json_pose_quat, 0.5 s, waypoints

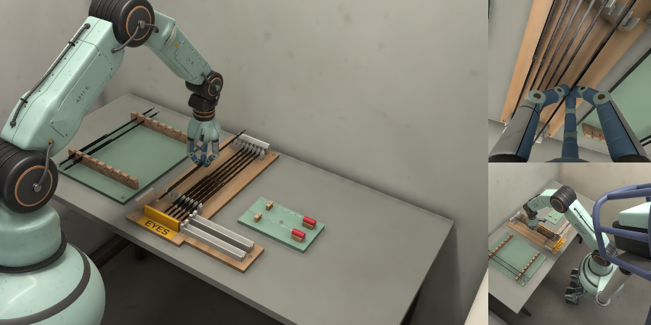R 505 -188 65, 1 1 -100, 28 96 1, 0, tips 0 -9 147, 6 5 146, -6 5 145. Base. Camera -728 -626 989, 79 20 -58, 28 -96 5
{"arm": {"position": [0.505, -0.188, 0.065], "rotation": [0.003, 0.144, 0.990, 0.004], "gripper": 0.000, "thumb": [0.000, -0.009, 0.147], "index": [0.006, 0.005, 0.146], "middle": [-0.006, 0.005, 0.145]}, "base": [0.000, 0.000, 0.000]}

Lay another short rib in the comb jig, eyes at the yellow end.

{"arm": {"position": [0.505, -0.192, 0.056], "rotation": [0.004, 0.143, 0.990, 0.001], "gripper": 0.006, "thumb": [0.000, 0.009, 0.137], "index": [-0.011, -0.007, 0.133], "middle": [0.010, -0.006, 0.134]}}
